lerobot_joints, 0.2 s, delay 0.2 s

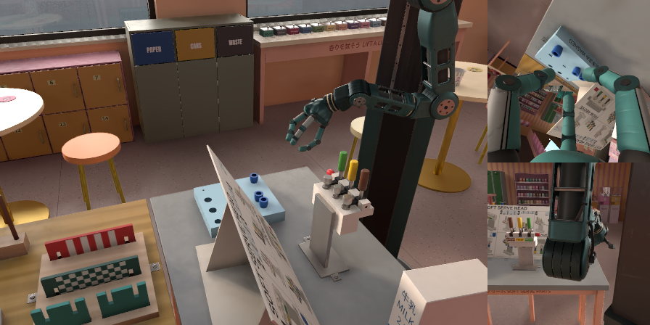R joints 65 -24 130 -28 -51 -97, 220 -302 165, 51 -47 -73, 59 80 -10, 44, tips 0 -30 152, 26 15 153, -26 15 153. Torso joints 819. Base. Camera 1307 -60 750, -80 -31 -52, -36 93 0
{"j1.pos": 64.7, "j2.pos": -24.3, "j3.pos": 130.1, "j4.pos": -27.9, "j5.pos": -51.5, "j6.pos": -97.2, "grip.pos": 29, "thumb_x.pos": 0.0, "thumb_y.pos": -29.9, "thumb_z.pos": 152.5, "index_x.pos": 26.0, "index_y.pos": 15.0, "index_z.pos": 152.6, "middle_x.pos": -26.3, "middle_y.pos": 15.2, "middle_z.pos": 152.6, "t1.pos": 818.7, "forward.pos": 0.0, "left.pos": 0.0, "turn_left.pos": 0.0}

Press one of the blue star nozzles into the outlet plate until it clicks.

{"j1.pos": 64.5, "j2.pos": -24.2, "j3.pos": 130.6, "j4.pos": -27.9, "j5.pos": -52.0, "j6.pos": -97.3, "grip.pos": 29, "thumb_x.pos": 0.0, "thumb_y.pos": -29.2, "thumb_z.pos": 152.8, "index_x.pos": 25.6, "index_y.pos": 14.7, "index_z.pos": 152.9, "middle_x.pos": -25.9, "middle_y.pos": 14.9, "middle_z.pos": 153.0, "t1.pos": 790.7, "forward.pos": 0.0, "left.pos": 0.0, "turn_left.pos": 0.0}
